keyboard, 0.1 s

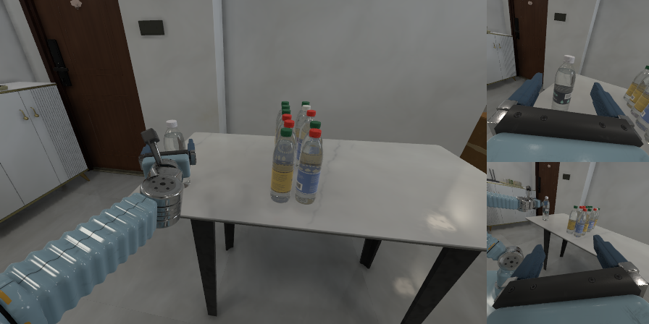R 302 202 31, -42 7 91, 83 -38 41, 94. L -191 230 528, -21 -4 98, 98 0 21, 94. Camera 422, 0 46 89, 100 0 0

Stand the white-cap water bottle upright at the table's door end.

L> d1 r1 s4
